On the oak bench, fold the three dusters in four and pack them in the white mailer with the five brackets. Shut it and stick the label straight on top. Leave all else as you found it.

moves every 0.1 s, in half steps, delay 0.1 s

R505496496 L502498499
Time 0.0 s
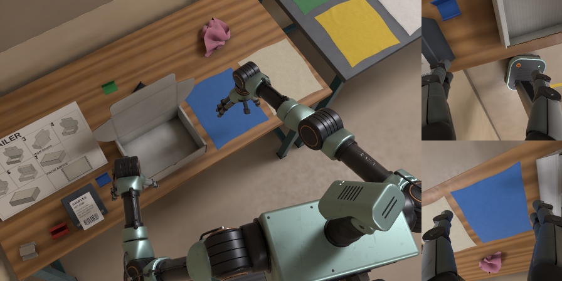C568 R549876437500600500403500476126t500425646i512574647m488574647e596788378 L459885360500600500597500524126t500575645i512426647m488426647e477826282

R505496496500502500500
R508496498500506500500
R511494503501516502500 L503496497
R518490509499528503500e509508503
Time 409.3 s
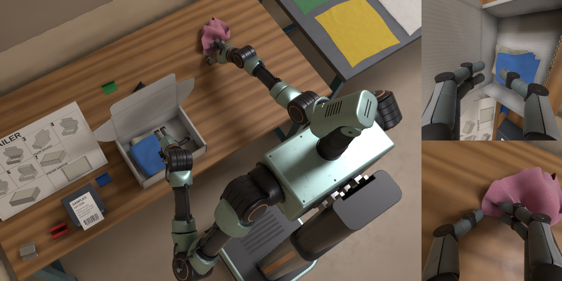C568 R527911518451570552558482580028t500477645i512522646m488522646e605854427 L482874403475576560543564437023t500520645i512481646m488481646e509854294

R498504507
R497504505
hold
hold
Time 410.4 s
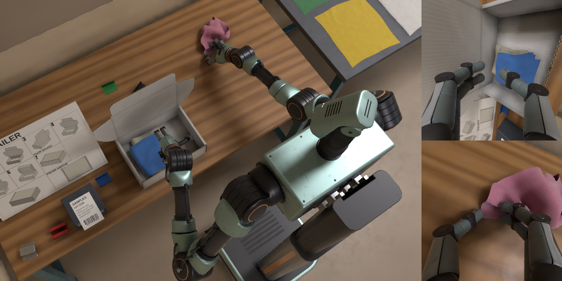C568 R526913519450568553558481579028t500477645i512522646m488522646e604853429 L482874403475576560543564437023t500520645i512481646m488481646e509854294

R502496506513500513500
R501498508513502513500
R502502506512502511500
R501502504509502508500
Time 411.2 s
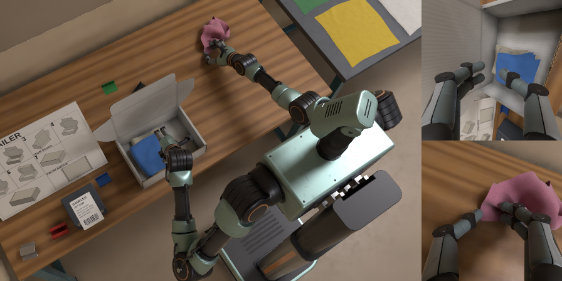C568 R525913521444555561561478576028t500477645i512522646m488522646e606855427 L482874403475576560543564437023t500520645i512481646m488481646e509854294

Rt500501500
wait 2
R501498497500498500500
R501494496t500500501
R501490496499498503500
R501486496499498504500
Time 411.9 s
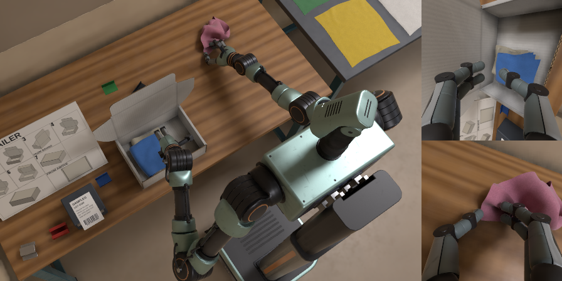C568 R525912521443556560561479577028t500477646i512522646m488522646e607855427 L482874404476576560543564437023t500520645i512481646m488481646e509854294

R500488500500498506500
R497494505498498507500t500500499
R495498510
R496500512499498504500
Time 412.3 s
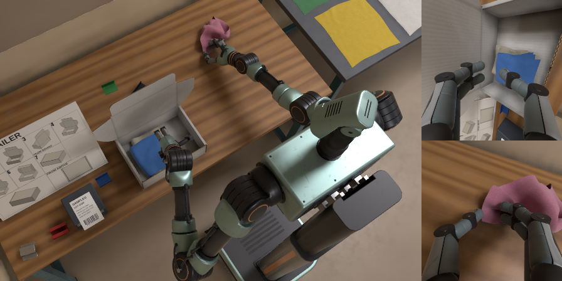C568 R525911521440554559560482578028t500477646i512522646m488522646e607855427 L483874403475576560543564437023t500520645i512481646m488481646e509854294

R500504506
R503506503
R504506499
R502506499
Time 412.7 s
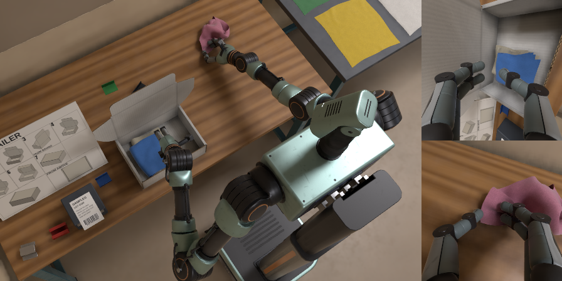C568 R524913523439553559560482578028t500477645i512522646m488522646e606853431 L482874404475576560543564437023t500520645i512481646m488481646e509854294

R502504499
hold
R502498499
hold
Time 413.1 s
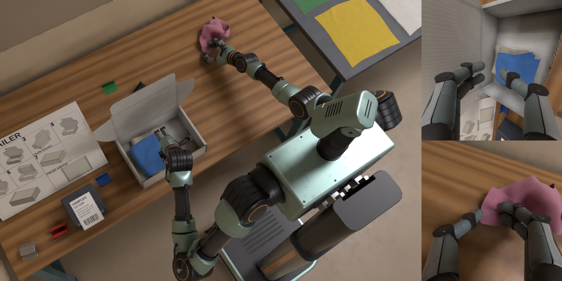C568 R524913523439553559560482578028t500477645i512522646m488522646e606852431 L483874403475576560543564437023t500520645i512481646m488481646e509854294

hold
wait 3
Rt500504500i500496500m500496500
R501500497
R501500497501500497500i500496500m500495500
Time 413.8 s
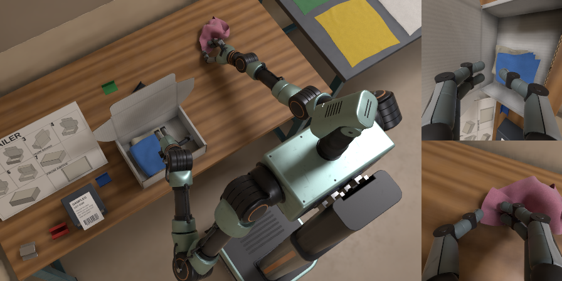C568 R524913523439553559560482578025t500479645i512520646m488521647e606852431 L482874403475576560543564437023t500520645i512481646m488481646e509854294

R501500497501498496500t500504500i500496500m500495500
R501502497501498496500t500504501i500496501m500495500
R501502497501496496500t500504500i500496500m500494499
R501502497500496494500t500505500i500495500m500494500
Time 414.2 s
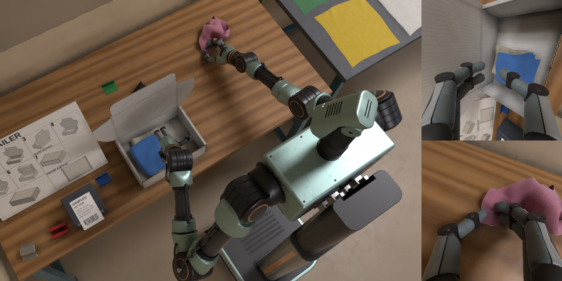C568 R524913523440554559558479579016t500484646i512515647m488519647e606852431 L483874403475576560543564437023t500520645i512481646m488481646e509854294

R501502497501494491500t500505500i500494500
R501502497503494491500t500505500m500494499
R501502496504494492500t500505500i500495500m500493499
R499502496504494492500t500505500i500494500m500493499
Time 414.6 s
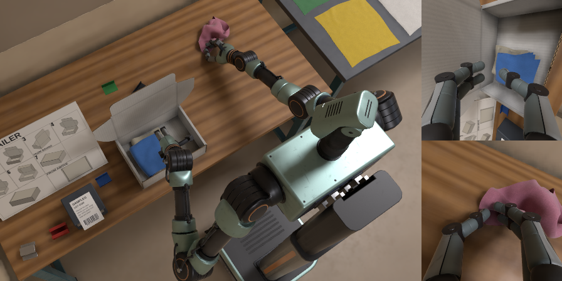C568 R524913523441556558554473580006t500490645i512510647m488516647e605852432 L483874403475576560543564437023t500520645i512481646m488481646e509854294

R501502496503494491500t500505500i500494500m500493499
R501502496503492491500t500505500i500494500m500493499
R501502496503492491500t500505500i500494500m500493499
R501502497501494491500t500505500m500493499
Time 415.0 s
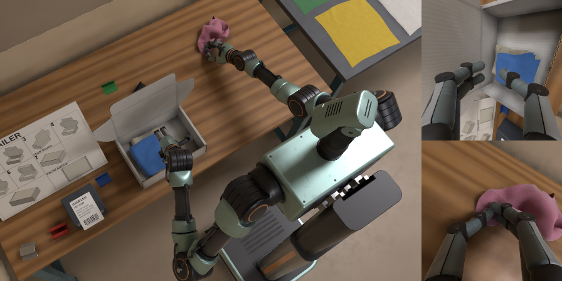C568 R524913523442558557548468582000t500495646i512505647m488513648e605851432 L482874403475576560543564437023t500520645i512481646m488481646e509854294

R501504497502494493500m500493499
R501504496501496496500m500492499
R501504496499498496500i500496498m500492499
Rm500491498
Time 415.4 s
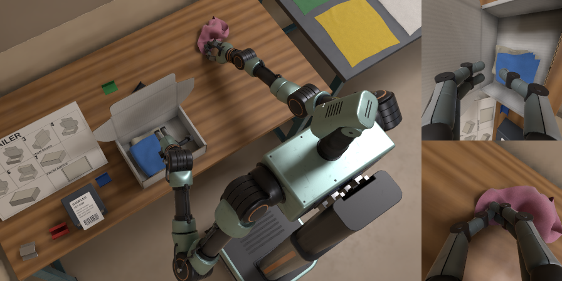C568 R524913523443560556544464582000t500497647i512504648m488510648e605851432 L483874403475576560543564437023t500520645i512481646m488481646e509854294

Rm500490498
R501504496496500499500t500507497i500492497m500492497
R501506496t500514492i500486493m500486493
Rt500521487i500481490m500480490
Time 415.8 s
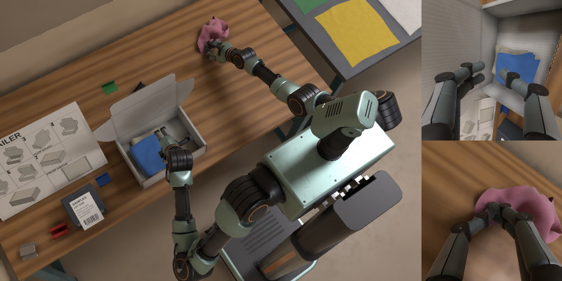C568 R524913523444561556544465583000t500498646i512503648m488508648e604850433 L483874403475576560543564437023t500520645i512481646m488481646e509854294

Rt500521487i500480489m500480490
hold
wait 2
R504506492t500517489
R506504487
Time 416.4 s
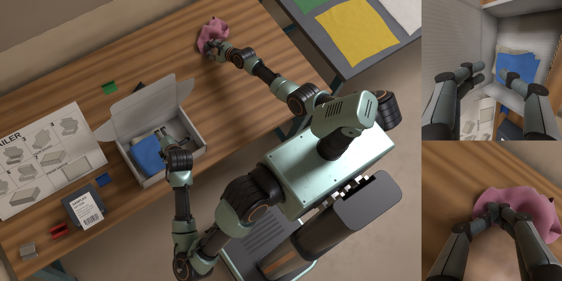C568 R524913523444561556544465583000t500502644i512502647m488506647e604850433 L483874403475576560543564437023t500520645i512481646m488481646e509854294

R511504482497498499500m500482491
R517504474
R523504467497496499500
R527504462497496499500
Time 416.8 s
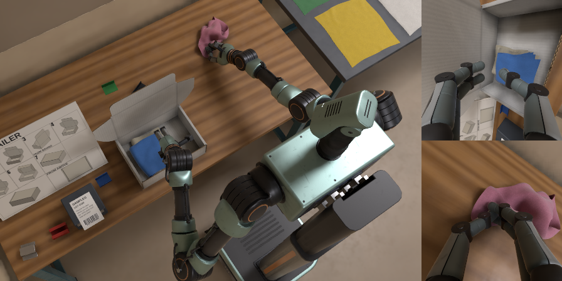C568 R525913520443561555543465583000t500502644i512502647m488505647e606853429 L482874403475576560543564437023t500520645i512481646m488481646e509854294

R529502459497496499500
R531502458497496499500
R531502458497496499500
R529502461497496499500
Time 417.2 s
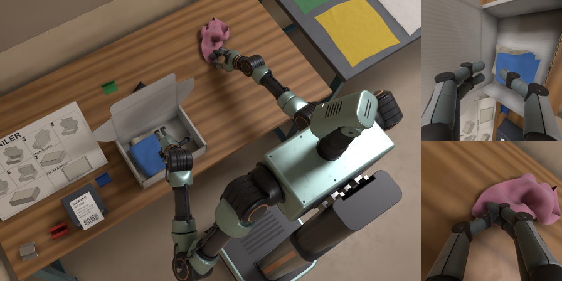C568 R532912511442563552540465585000t500502644i512502647m488505647e613862418 L482874403476576560543564437023t500520645i512481646m488481646e509854294

R529502459497496499500
R529502459497494499500
R529504459
R529504461497496499500
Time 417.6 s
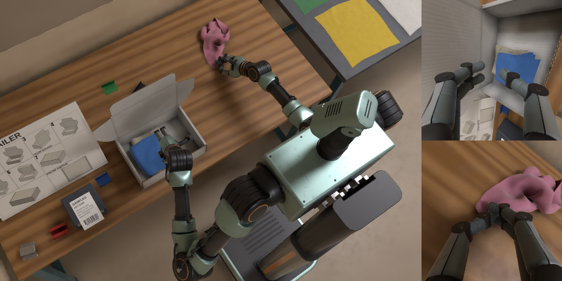C568 R536912504441563550537466587000t500502644i512502647m488505647e617865412 L482874403475576560543564437023t500520645i512481646m488481646e509854294

R529502461497496499500
R531502460497496499500
R532502462497496499500
R532502462497496499500
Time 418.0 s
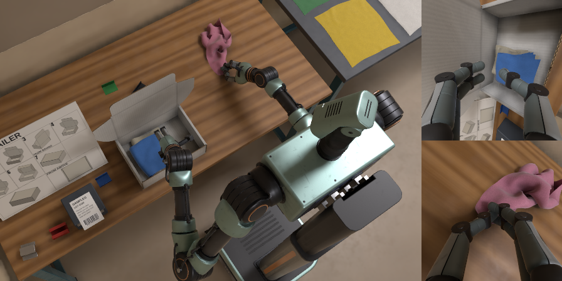C568 R543912495440564548534466588000t500502644i512502647m488505647e623868403 L482874403475576560543564437023t500520645i512481646m488481646e509854294

R532502464497494499500
R534502463
R537502465497496499500
R537502465497496499500
